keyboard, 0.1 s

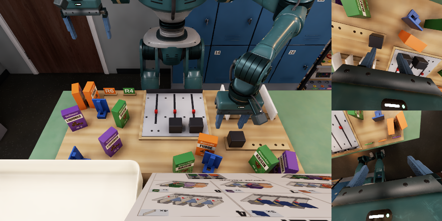R -259 332 626, 0 100 0, -100 0 0, 110. L 188 476 348, 0 100 0, -100 0 1, 58. Base. Camera 1447, -1 76 65, 100 1 0

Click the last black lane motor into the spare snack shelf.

L> d9 f7 s2
